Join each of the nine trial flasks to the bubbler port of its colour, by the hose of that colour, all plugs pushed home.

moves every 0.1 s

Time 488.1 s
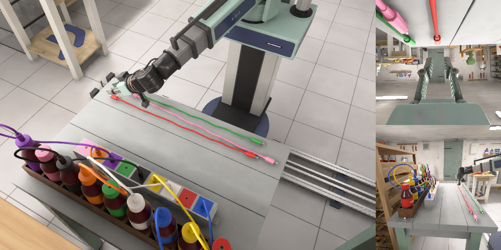C553 R427698446428557539452500412027e486659440

hold
hold
hold
R500506500
R500513500
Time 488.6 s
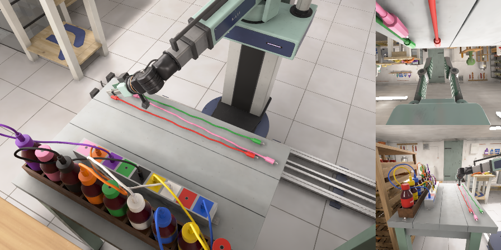C553 R427699446428557539452500412027e485660440

R500520500
R500522500
R500522500
R500519500499501500500
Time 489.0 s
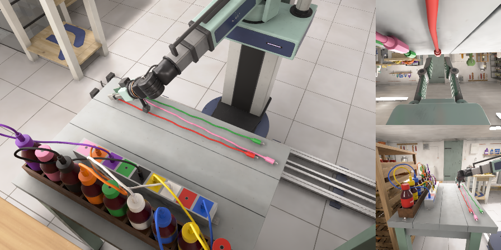C553 R427706446428557539452500412027e485666440

R500514500
hold
hold
R500500500500500499473
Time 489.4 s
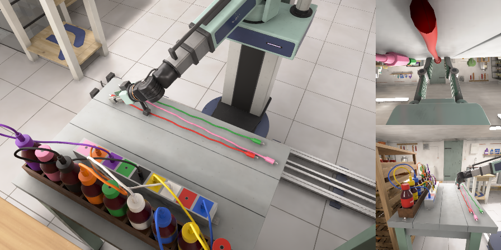C553 R427709446428557540451499413027e485668440

hold
hold
hold
hold
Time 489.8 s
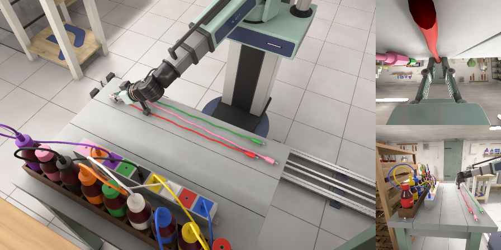C553 R427709446429558540451500413015e485668440

hold
R500492500
R500482499
R498466495498501499500
R495455489495503498500
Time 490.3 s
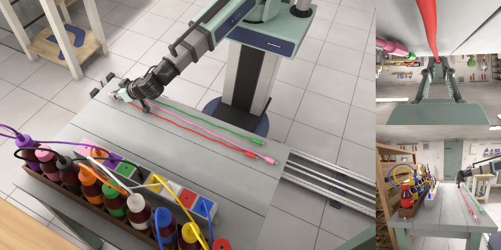C553 R427705446429558539451500413015e485664440

R488452475491506496500
R481456462488508495500
R475465449484511493500
R472472442481512491500
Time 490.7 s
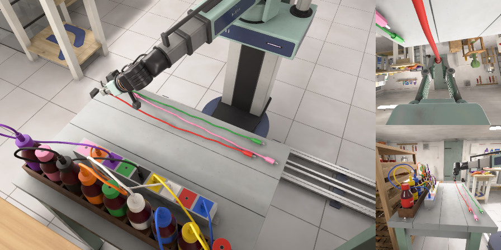C553 R422690435436567537444492418015e476648431

R473477437479513490500
R478479435478514489500
R488481433478514489500
R501483433477514490500
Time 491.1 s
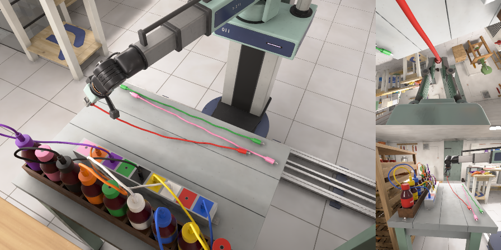C553 R414683414450582528430481431015e461635416

R518486435477514490500
R533490439477514490500
R546494446477514489500
R554498453477514489500
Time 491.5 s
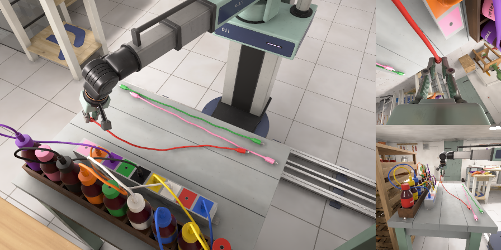C553 R422679394463592513418474449015e461627405

R560500458477514489500
R562501460477515489500
R563501461478514489500
R563502461478514488500
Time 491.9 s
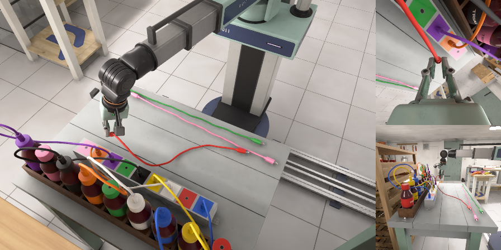C553 R442679380475597493408474471015e472624403

R563501461477514489500
R563501461477514489500
R562501461477515489500
R562501461477514489500
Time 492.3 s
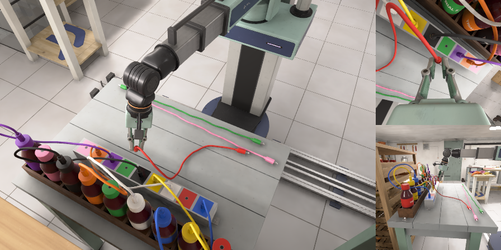C553 R463679367484595472402481492015e486626403

R562501462477514489500
R562501462478513489500
R562501462481512490500
R560502461484510492500
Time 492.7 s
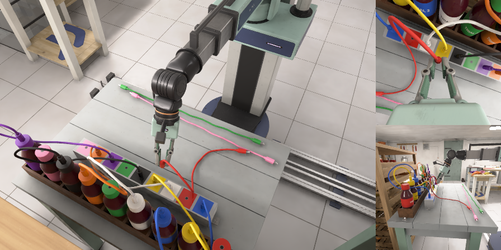C553 R483679354489587452401493511015e502630403

R550509459488507495500
R538515459491505497500
R521519464
R509519472
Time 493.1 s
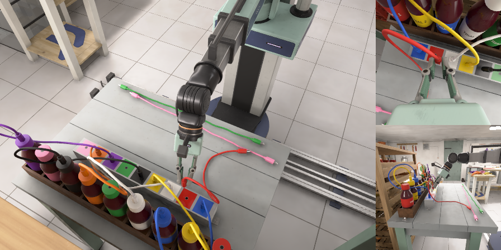C553 R497683341489582443402499519015e513635396

R502512484
R500507493
hold
hold
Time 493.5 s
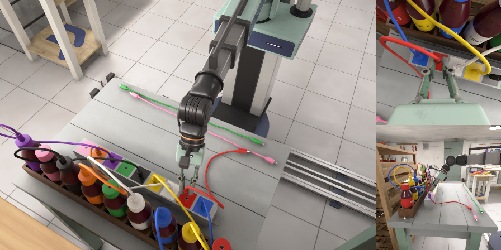C553 R498686337489581443402500519015e514638392

R500500500
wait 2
R500502500500500499500
R500505500
R501511501
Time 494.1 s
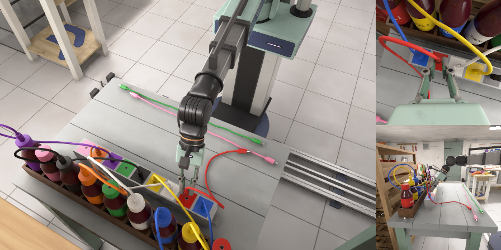C553 R498687337489581443402501519015e513639392

R501517501
R501521501
R500523500
R500522500501500500500
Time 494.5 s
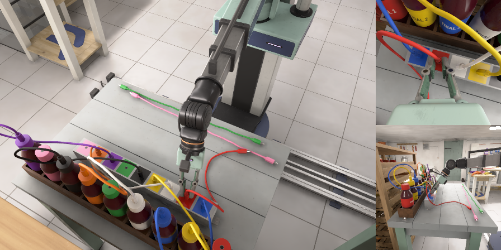C553 R498692337489580442402501519015e513644392

R500519499
hold
R500512498
R500511499
hold
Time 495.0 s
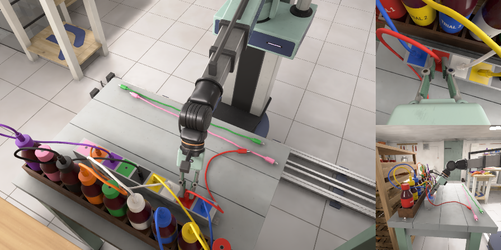C553 R498694337489580441402500519015e514645393

R500512499
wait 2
R500508499
R500505499
R500502500
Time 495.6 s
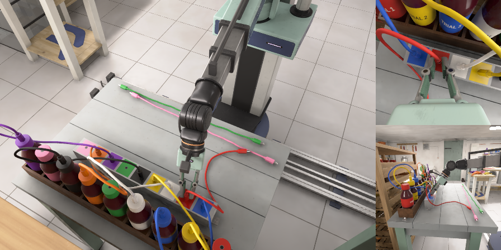C553 R498694337489580442402500519015e514645393

R500499500
R500498500
hold
hold
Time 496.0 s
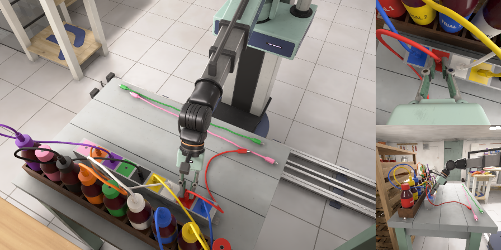C553 R498693337489582443402500519015e513644392

R500499500500500500512
hold
hold
R500500500
R500499501
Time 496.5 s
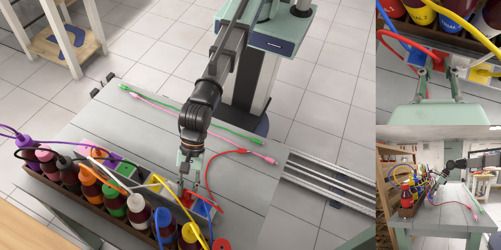C553 R498693337489582443402500519027e513644392

R501496508
R503493516500500499500
R505487526502502497500
R507482533505504494500
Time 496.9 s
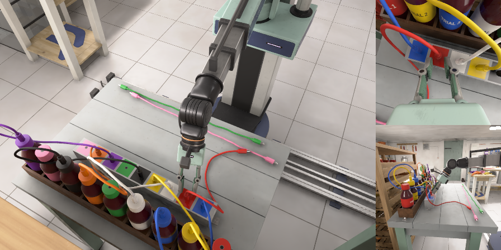C553 R499691341490582443402501519027e514642396

R510477536510509489500
R512473535514514484500
R514469531517518479500
R516466526519520476500
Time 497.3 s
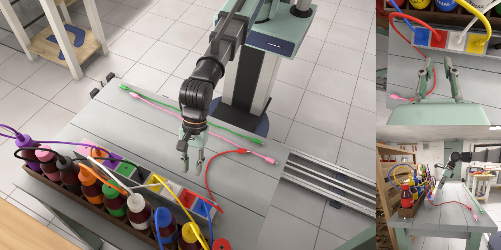C553 R502683352496589455406513533027e514631400

R519464523521520475500
R522465522521520475500
R527471523521520474500
R532479525521521474500
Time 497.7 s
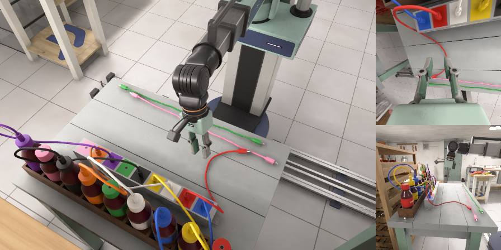C553 R509671360515596475422527557027e511619397

R536492526522521474500
R538504526522521474500
R538514525521521474500
R537519524521521474500
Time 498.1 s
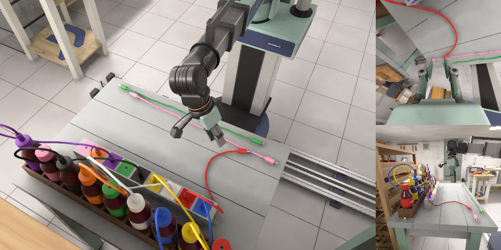C553 R521671368539592491448529580027e510620396

R536521523521520474500
R536522522521520474500
R536522522521520475500
R536522522521520475500
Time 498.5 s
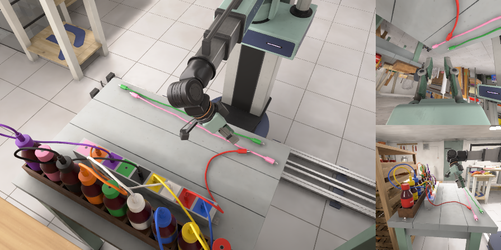C553 R533678376563578500476520595027e508633399

R533525520519519477500
R527530517517517479500
R518536511512513485500
R509540506508508490500
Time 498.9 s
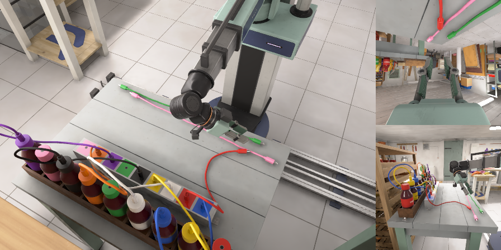C553 R543687382580560499498503600027e508649404

R503538502
R501532500
R500520500
hold
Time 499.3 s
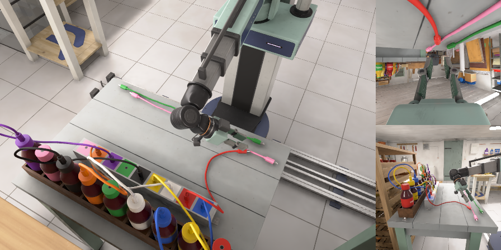C553 R544698382582557499502500600027e508660405

hold
hold
hold
R500504500500498503497
R499508499500496507500
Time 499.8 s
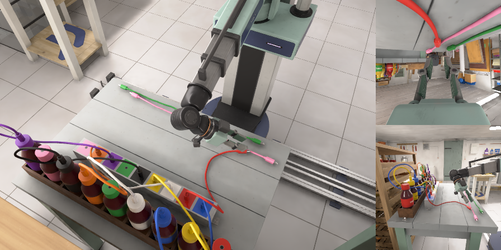C553 R543699382582557499501500600027e508660405

R499512499500493512500
R498514499500491515500
R499515500500492512500
R499514500500495508500
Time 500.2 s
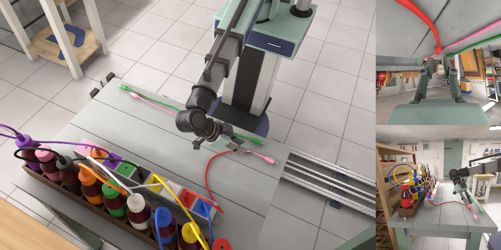C553 R543703382573568506493500600024e512659401

R499514500
R499512500
R500509500
hold
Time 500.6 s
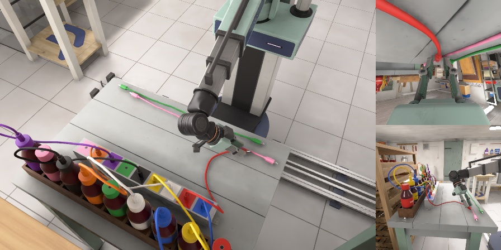C553 R543707382571570507491499600024e513661400

hold
R500500501500500500476
hold
hold
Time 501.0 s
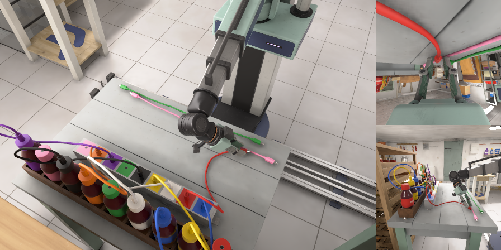C553 R543708382571570507491499600018e513662400

R500500500
hold
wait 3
R497498497
R494496495
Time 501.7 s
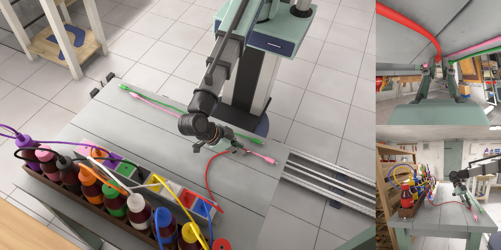C553 R543708382571570507491499600015e513662400

R492497492
R491500491500500500512
R494502493
R496502496
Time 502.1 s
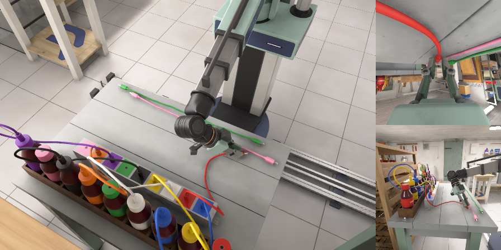C553 R540707379571570507491499600016e510661398

hold
hold
R500497500
R500494500
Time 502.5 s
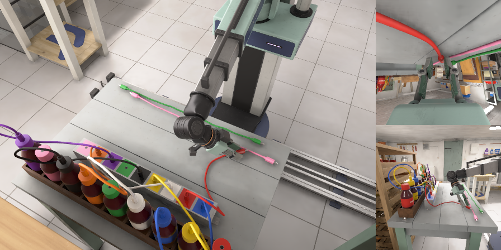C553 R540707379571570507491499600027e510661397

R500491499500504500500
R500491499500507500500
R500491499500511500500
R500491500500511500500
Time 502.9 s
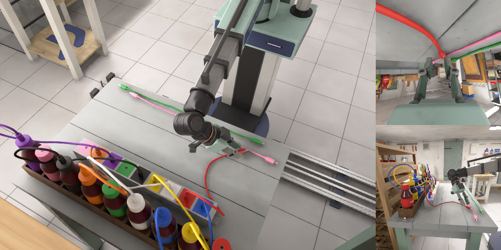C553 R540705379571571503497499600027e510659399

R502491500
R503492500500504500500
R503495500
hold
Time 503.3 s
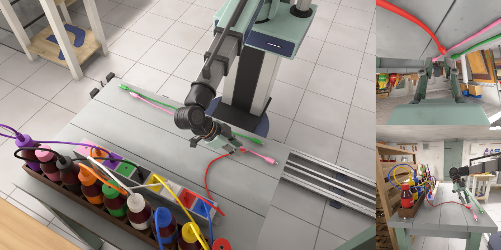C553 R540702379571571498504499600027e511656402

hold
hold
R500497501499496500500
R501495502499491500500
R502493504499483500500
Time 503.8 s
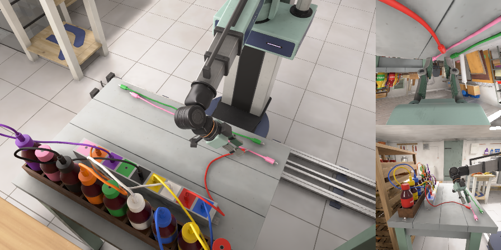C553 R541701379571571499501500600027e511656402

R502493504500478500500
R502493504500480500500
R502494504500485500500
R502497503
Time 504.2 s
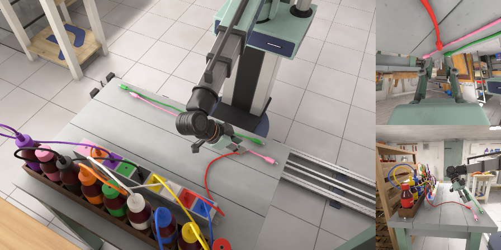C553 R541699381569571514479500598027e512654395

R502500502
R501502501
hold
hold
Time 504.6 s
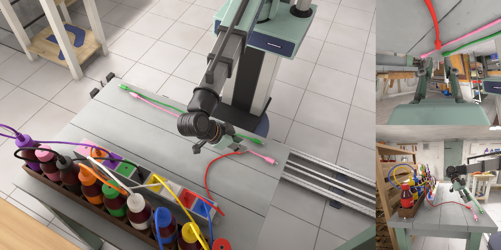C553 R542699381569571516476500597027e512654394

hold
R499507500500500500497
R499514500
R499520500
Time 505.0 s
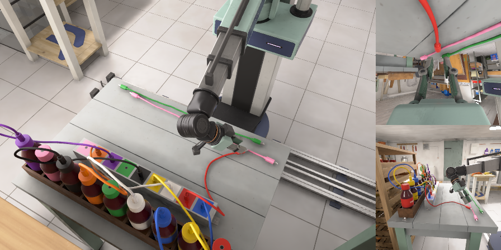C553 R542702381569571516476500597024e512656394

R500521500
R500520500
R500519500501500500500
R500513500
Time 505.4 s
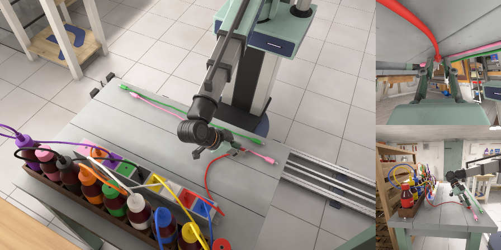C553 R542708381569570517476500597024e512661394

R500507500
hold
R500501501500500501476
hold
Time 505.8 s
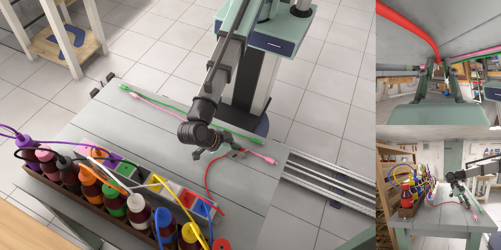C553 R542709381569571517476500597022e512663394

hold
hold
hold
hold
R500492500
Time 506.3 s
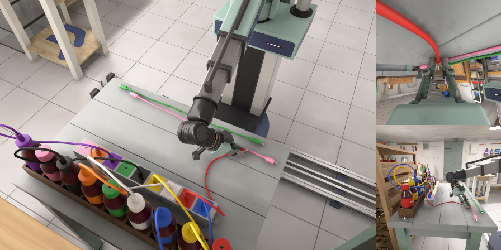C553 R542709381569571517476500597015e512663394

R499482499500499500500
R499466496498498503500
R497453491496497506500
R495446482492496512500
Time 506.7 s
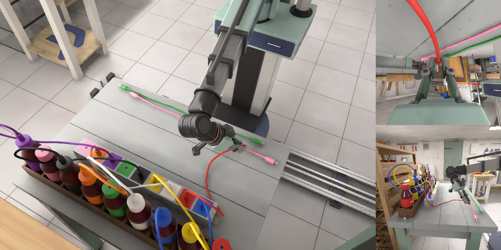C553 R541698380565574517474501597015e513654393

R492443472489494517500
R489446462486492522500
R487449454484490526500
R486452450482490529500
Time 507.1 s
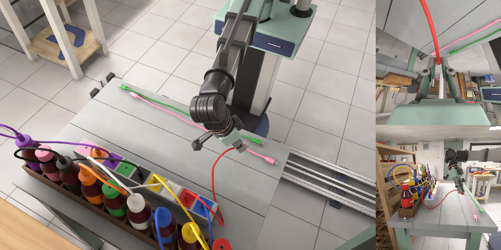C553 R537680367543590509464508593015e520632387

R485453449481489530500
R485452449481489530500
R485452448481489530500
R485453447480489531500
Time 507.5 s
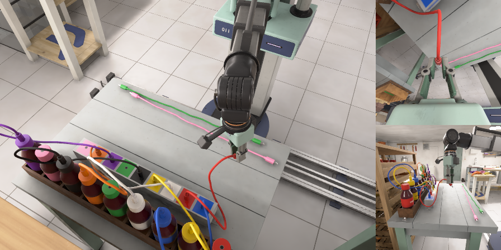C553 R532665350510599492449512585015e531613380

R486455445480489531500
R486460442480489531500
R487466438481489531500
R488475433481489530500
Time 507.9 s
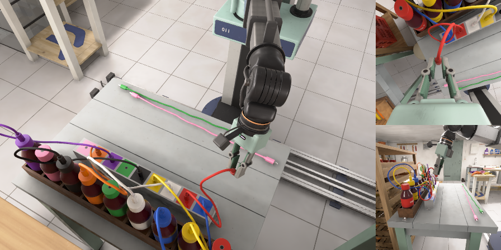C553 R527652331479593470435509576015e542604374

R490483431482489529500
R491492429483490526500
R491500430486492522500
R489509435489494516500
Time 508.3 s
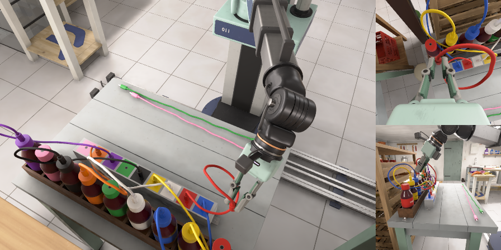C553 R524649308458577451426502567015e550607363

R486517444493496511500
R485521459496498506500
R486520473
R490514486
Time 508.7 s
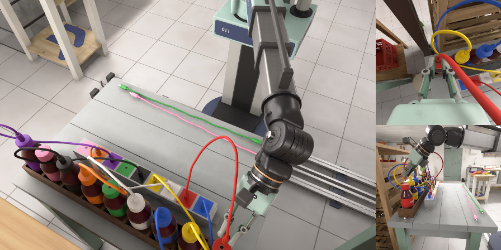C553 R520654295454571447424499565015e549615351

hold
hold
hold
hold
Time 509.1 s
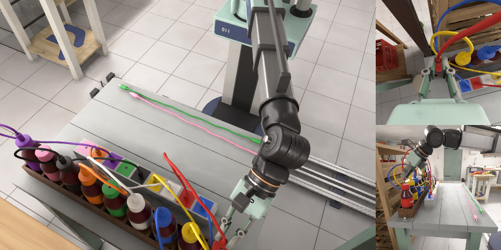C553 R519656294454571447424500565015e548617349

hold
R500502500
R500505500
R500509500501500501500
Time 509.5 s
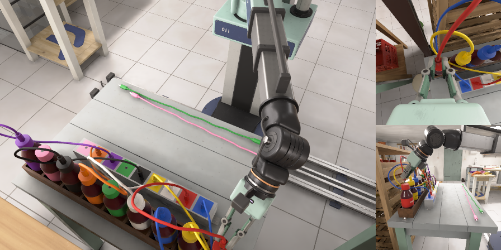C553 R519656294454571447424500565015e548618349

R500513501
R500517500
R500520500
R500522500
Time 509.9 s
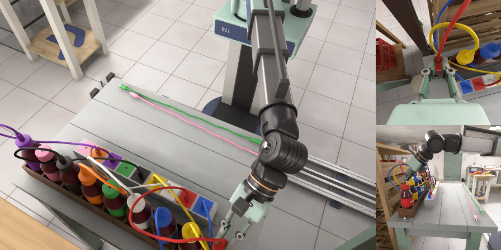C553 R519661294453570447424498565015e548622349

R500522500
R499519499501500499500
R499514499
hold
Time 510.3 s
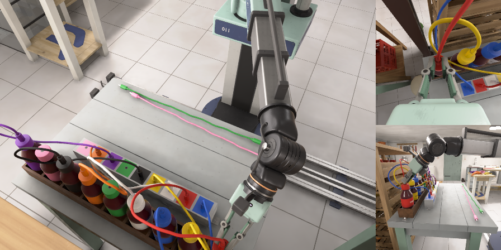C553 R519662294452568445424499565015e548624350

hold
R499514499
hold
hold
R499510499
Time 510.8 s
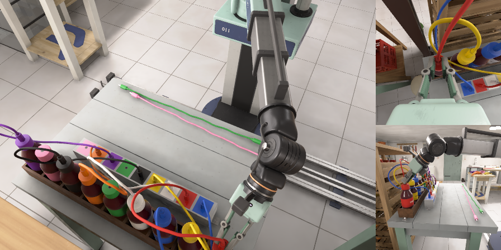C553 R519662294452568445424499565015e548624350

R499506499
R500502499
R500499499
hold
